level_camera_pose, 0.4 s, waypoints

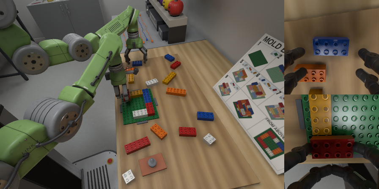R -140 497 491, -1 100 -1, 17 -1 -98, 56, tips 19 -35 146, 18 38 146, -18 5 140, -18 -5 140. L -78 497 778, 0 100 0, 100 0 0, 81, tips 19 48 147, 18 -49 147, -18 -49 146, -18 49 147. Base. Camera 1356, -7 72 69, 100 9 0
R465624373499600499517499402056t500500500i500500500m500500500r500500500 L480624445500600500600500500081t500500500i500500500m500500500r500500500 B500500500

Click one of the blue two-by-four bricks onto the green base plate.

R465627373499600499517499402041t500539485i503446474m500473482r500528482 L480624444500600500600500500082i500501501m500500501
